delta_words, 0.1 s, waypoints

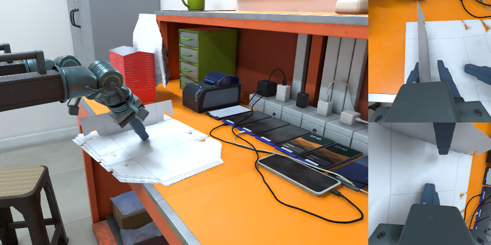R -118 346 806, 26 82 51, 70 -52 49, 0. L -169 325 890, 60 73 33, 57 -9 -82, 34. Camera 366, 0 36 93, 100 1 0

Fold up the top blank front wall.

R right 0 ccw 1 L near 1 tipaway 0 close 34
